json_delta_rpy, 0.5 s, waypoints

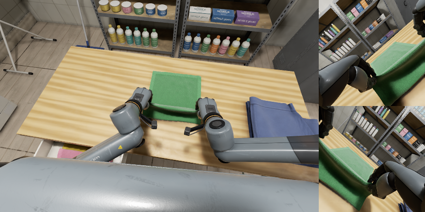R 417 -142 894, 26 -1 -96, 96 2 26, 1, tips 16 42 121, 25 59 125, 6 60 126, -13 51 121. L 433 86 904, 25 -2 -97, -95 16 -25, 0, tips 19 -44 121, 25 -61 126, 6 -58 125, -13 -52 121. Base. Head 5 62. Camera 114 6 1483, 47 4 -88, 9 -100 0

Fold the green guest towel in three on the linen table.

{"right": {"position": {"x": -4.7, "y": -0.4, "z": -8.0}, "rotation": {"roll": -0.1, "pitch": 3.1, "yaw": 0.0}, "grip": 0.00, "thumb": {"thumb_x": 4.2, "thumb_y": 21.1, "thumb_z": -10.5}, "index": {"index_x": -1.5, "index_y": -18.3, "index_z": -7.7}, "middle": {"middle_x": 0.0, "middle_y": -10.3, "middle_z": -5.0}, "ring": {"ring_x": -0.2, "ring_y": 0.8, "ring_z": 0.0}}, "left": {"position": {"x": -2.9, "y": 0.5, "z": -7.2}, "rotation": {"roll": 0.5, "pitch": 3.2, "yaw": 0.0}, "thumb": {"thumb_x": 1.1, "thumb_y": -19.6, "thumb_z": -9.6}, "index": {"index_x": -2.0, "index_y": 19.7, "index_z": -8.3}, "middle": {"middle_x": 0.0, "middle_y": 10.6, "middle_z": -4.8}, "ring": {"ring_x": -0.2, "ring_y": -1.3, "ring_z": 0.0}}, "base": {"forward": 0.1, "left": 0.0, "turn_left": 0.0}, "head": {"pan": -0.1, "tilt": -0.1}}
